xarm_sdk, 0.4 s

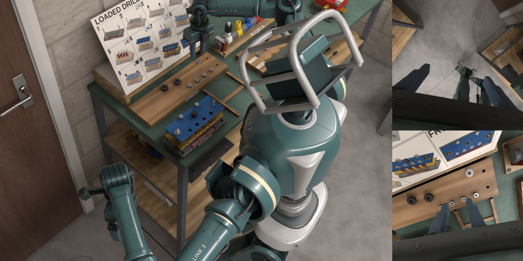R 539 -336 137, 0 0 -100, -30 -95 0, 36. L 303 382 186, 0 0 -100, 39 -92 0, 110. Base. Camera -129 747 1286, 31 -52 -79, -83 -56 4
right.set_servo_cartesian([538.8, -336.4, 136.6, -180.0, 0.0, -17.7])
right.set_gripper_position(274)
left.set_servo_cartesian([302.6, 382.4, 186.1, -179.9, -0.2, 23.1])
left.set_gripper_position(850)
base.move(0.0, 0.0, 0.0)

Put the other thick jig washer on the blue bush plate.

right.set_servo_cartesian([562.3, -389.3, 85.4, -180.3, -0.4, -15.4])
left.set_servo_cartesian([302.6, 382.7, 185.7, -180.0, -0.1, 23.1])
base.move(-0.1, -0.1, 0.0)
